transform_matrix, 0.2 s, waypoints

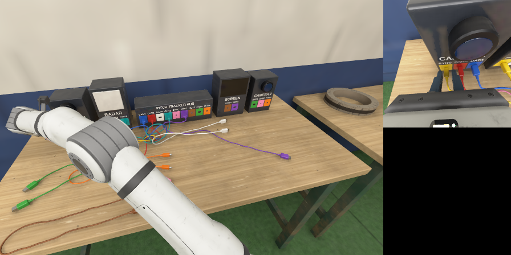R 676 520 67, 70 3 -71, 4 -100 0, 22. Base. Head -12 38. Camera 9 133 529, 77 -16 -61, -20 -98 0
matrix: 0.709 0.040 0.704 0.676 0.027 -0.999 0.029 0.520 0.705 -0.001 -0.709 0.067; gripper: 0.022
base: 0.000 0.000 0.000
head: -0.202 0.659

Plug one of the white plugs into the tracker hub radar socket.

matrix: 0.757 -0.211 0.618 0.648 -0.163 -0.977 -0.135 0.382 0.633 0.002 -0.774 0.087; gripper: 0.025
base: 0.000 0.000 -0.001
head: -0.187 0.665
